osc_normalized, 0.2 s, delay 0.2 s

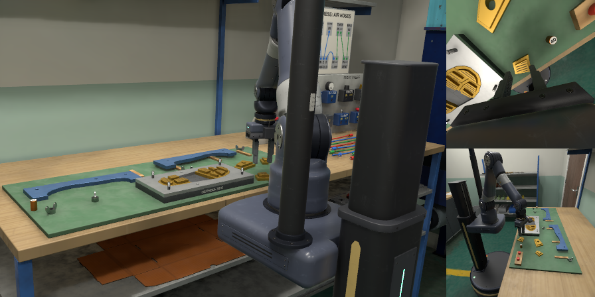R 388 -199 77, 0 0 -100, -37 -93 0, 39. Base. Camera -616 796 457, 75 -62 -24, -63 -78 4

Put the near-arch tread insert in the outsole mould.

[-0.003, -0.002, 0.002, 0.000, 0.000, 0.000, 0.29, 0.000, 0.000, 0.000]
